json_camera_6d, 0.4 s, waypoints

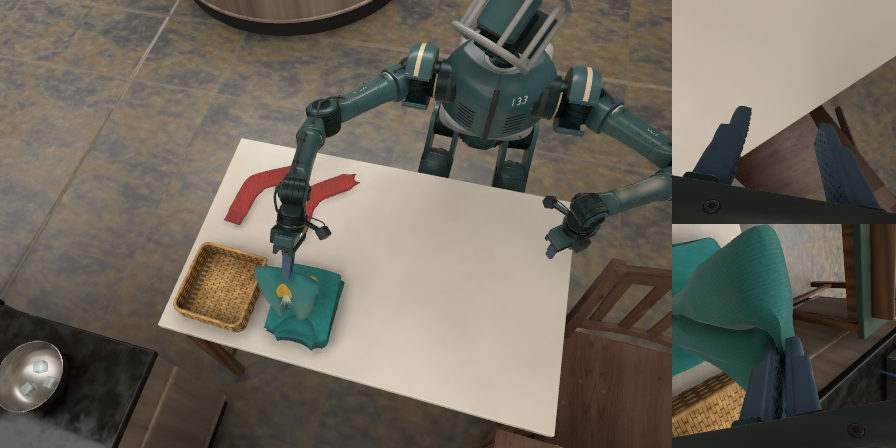R -117 118 1236, -12 91 39, -23 36 -90, 5. L 573 65 1318, 9 46 89, 91 -39 12, 50. Base. Camera 1407, -8 -46 -88
{"right": {"position": [-0.117, 0.118, 1.236], "rotation": [0.966, 0.196, -0.167, -0.230, 0.361, -0.904], "gripper": 0.005}, "left": {"position": [0.573, 0.065, 1.318], "rotation": [-0.402, -0.797, 0.451, 0.912, -0.394, 0.116], "gripper": 0.050}, "base": [0.000, 0.000, 0.000]}

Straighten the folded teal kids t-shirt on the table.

{"right": {"position": [-0.123, 0.132, 1.229], "rotation": [0.966, 0.199, -0.166, -0.220, 0.288, -0.932], "gripper": 0.000}, "left": {"position": [0.572, 0.065, 1.319], "rotation": [-0.402, -0.797, 0.451, 0.912, -0.394, 0.116], "gripper": 0.050}, "base": [0.000, 0.000, 0.000]}
